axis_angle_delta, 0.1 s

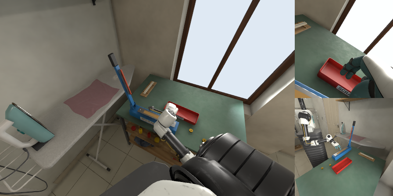R 373 -411 159, 23 -15 -96, 47 -85 25, 59, tips 15 10 124, 24 83 125, 7 84 125, -10 40 66, -22 39 60. Base. Head -33 46. Camera 57 -48 792, 58 -37 -72, -54 -84 0

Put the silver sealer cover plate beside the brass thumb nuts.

position: 4.0 3.4 -1.4; rotation: 0.58 0.81 0.00 10.5; gripper: 5.9; thumb: 0.0 0.0 0.0; index: 0.0 0.1 0.0; middle: 0.0 0.0 0.0; ring: 0.0 0.0 -0.1; little: 0.0 0.0 0.0
